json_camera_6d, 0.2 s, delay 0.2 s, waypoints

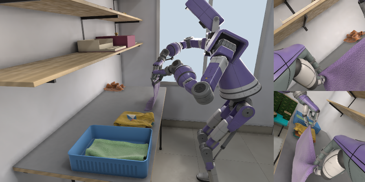R 172 -134 1483, -12 99 10, -57 1 -82, 0, tips 16 41 123, 23 55 126, 7 45 62, -10 43 56. L 122 -58 1263, -34 80 49, 81 52 -29, 0, tips 15 -40 123, 18 -55 124, 6 -45 63, -10 -43 56. Base. Camera 569, -3 -95 -32
{"right": {"position": [0.172, -0.134, 1.483], "rotation": [0.811, 0.157, -0.563, -0.572, 0.013, -0.820], "gripper": 0.000, "thumb": [0.016, 0.041, 0.123], "index": [0.023, 0.055, 0.126], "middle": [0.007, 0.045, 0.062], "ring": [-0.010, 0.043, 0.056]}, "left": {"position": [0.122, -0.058, 1.263], "rotation": [0.481, -0.296, 0.825, 0.808, 0.515, -0.286], "gripper": 0.000, "thumb": [0.015, -0.040, 0.123], "index": [0.018, -0.055, 0.124], "middle": [0.006, -0.045, 0.063], "ring": [-0.010, -0.043, 0.056]}, "base": [0.000, 0.000, 0.000]}

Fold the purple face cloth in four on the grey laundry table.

{"right": {"position": [0.190, -0.132, 1.480], "rotation": [0.826, 0.154, -0.542, -0.552, 0.028, -0.833], "gripper": 0.000, "thumb": [0.017, 0.056, 0.116], "index": [0.020, 0.038, 0.117], "middle": [0.006, 0.045, 0.064], "ring": [-0.010, 0.042, 0.056]}, "left": {"position": [0.140, -0.058, 1.260], "rotation": [0.481, -0.296, 0.825, 0.808, 0.516, -0.286], "gripper": 0.000, "thumb": [0.017, -0.054, 0.118], "index": [0.019, -0.039, 0.117], "middle": [0.006, -0.045, 0.063], "ring": [-0.010, -0.043, 0.056]}, "base": [0.000, 0.000, 0.000]}
